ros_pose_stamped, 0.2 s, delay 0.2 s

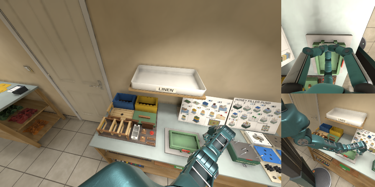R 674 16 983, 0 1 -100, -97 -26 0, 2, tips 0 -8 152, 6 4 152, -12 7 153. Base. Head 55 42. Camera 78 68 1727, 43 61 -67, 82 -57 0
pose: {position: {x: 0.6742, y: 0.0158, z: 0.9828}, orientation: {x: -0.794, y: 0.607, z: 0.002, w: 0.002}}
gripper: {position: 0.0023}
thumb: {thumb_x: 0.0000, thumb_y: -0.0077, thumb_z: 0.1519}
index: {index_x: 0.0064, index_y: 0.0037, index_z: 0.1516}
middle: {middle_x: -0.0116, middle_y: 0.0067, middle_z: 0.1532}
base: {forward: 0.0000, left: 0.0000, turn_left: 0.000}
head: {pan: 0.959, tilt: 0.732}

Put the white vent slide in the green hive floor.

pose: {position: {x: 0.6750, y: 0.0155, z: 0.9508}, orientation: {x: -0.794, y: 0.607, z: 0.002, w: 0.002}}
gripper: {position: 0.0000}
thumb: {thumb_x: 0.0000, thumb_y: -0.0029, thumb_z: 0.1495}
index: {index_x: -0.0008, index_y: -0.0005, index_z: 0.1472}
middle: {middle_x: -0.0005, middle_y: 0.0002, middle_z: 0.1473}
